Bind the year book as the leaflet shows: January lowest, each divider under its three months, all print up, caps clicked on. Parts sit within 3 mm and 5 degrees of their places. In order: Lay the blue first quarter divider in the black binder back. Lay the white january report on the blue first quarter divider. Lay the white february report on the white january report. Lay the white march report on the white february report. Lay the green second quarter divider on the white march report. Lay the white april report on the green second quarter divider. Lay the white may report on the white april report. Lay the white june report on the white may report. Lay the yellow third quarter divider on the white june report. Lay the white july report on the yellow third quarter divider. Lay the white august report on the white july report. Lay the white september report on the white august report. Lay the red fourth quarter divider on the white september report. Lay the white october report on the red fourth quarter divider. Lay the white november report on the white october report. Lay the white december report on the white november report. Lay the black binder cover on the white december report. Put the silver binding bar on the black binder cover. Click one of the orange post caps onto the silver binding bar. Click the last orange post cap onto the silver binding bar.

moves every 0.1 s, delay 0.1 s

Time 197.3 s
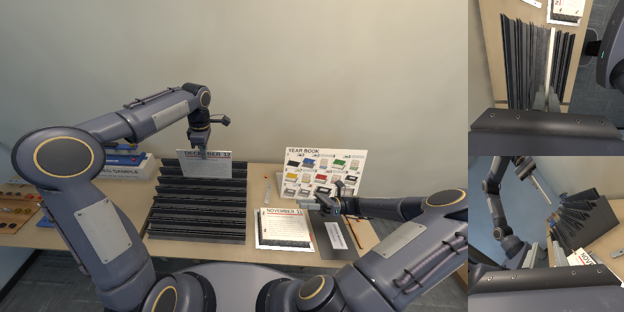C544 R569648332400504508508559580028e620578286 L475609361499600493494493400005e435547299

R478475502518499501500 L547513477492500500500
R477476501511499501500 L546513478492500500500
R477479501 L546514478492500500500
R486487500501500500500 L546514478492500500500
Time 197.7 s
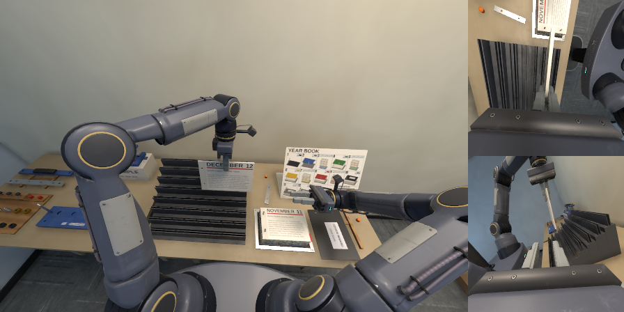C544 R559636333400500507506535593028e617572284 L499616350498598479494479402005e445550307

R495495499 L545514479492500500500
L539511481494500500500
L530509485495500500500
L514504491
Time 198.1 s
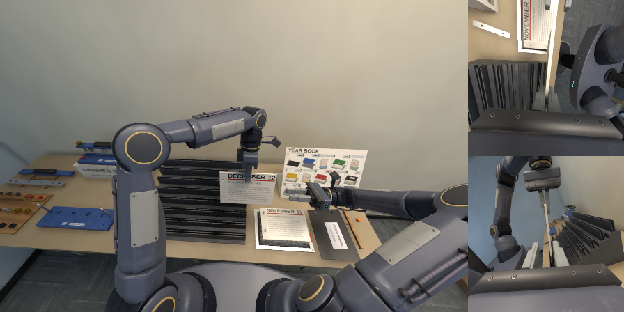C544 R555633334400500507506534594028e615570283 L518623341497595468494468405005e457555313

L503501497
L499499499
hold
hold
